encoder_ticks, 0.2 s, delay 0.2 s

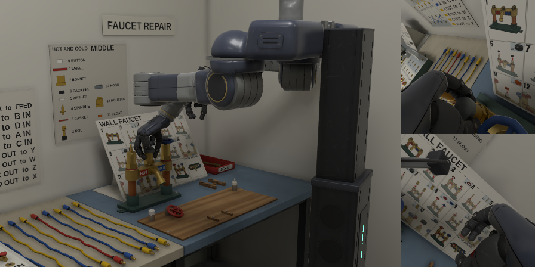R joints 73 94 -85 111 67 -68 51, 490 -304 1092, 0 0 -100, 99 -13 0, 28, tips 15 25 124, 23 68 125, 6 68 125, -10 40 66, -21 39 59. L joints -19 84 -95 51 56 -100 118, 542 -81 988, 0 0 -100, -67 -74 0, 22, tips 16 -28 124, 24 -65 125, 6 -65 125, -10 -42 56, -22 -42 51. Torso joints 649. Base. Camera -394 1158 1380, 50 -84 -20, -86 -51 0
2879,3114,1076,3309,2812,1278,2625,28,15,25,124,23,68,125,6,68,125,-10,40,66,-21,39,59,1836,3001,962,2630,2684,916,3388,22,16,-28,124,24,-65,125,6,-65,125,-10,-42,56,-22,-42,51,649,0,0,2048

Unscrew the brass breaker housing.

2879,3111,1073,3309,2808,1281,2625,28,15,25,124,23,68,125,6,68,125,-10,40,65,-22,39,58,1983,3026,907,2857,2637,1113,3162,29,15,-24,125,24,-69,126,6,-69,125,-10,-42,56,-22,-41,51,651,0,0,2048
